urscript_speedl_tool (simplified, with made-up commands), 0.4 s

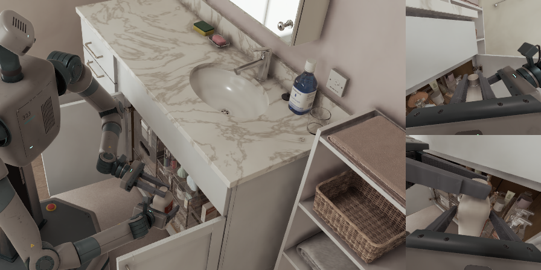R -34 1507 1298, 35 43 83, 92 0 -39, 100. L -37 1414 1286, 92 20 -33, -34 0 -94, 30. Camera 1950, 5 65 76, 100 -8 0

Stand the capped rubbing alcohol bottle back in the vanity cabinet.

right: speedl(in_tool([0.001, -0.002, -0.105, 0.00, 0.00, 0.00]), a=5)
right: rq_move(56)
left: speedl(in_tool([0.000, 0.000, 0.000, 0.00, 0.00, 0.00]), a=5)
left: rq_move(210)
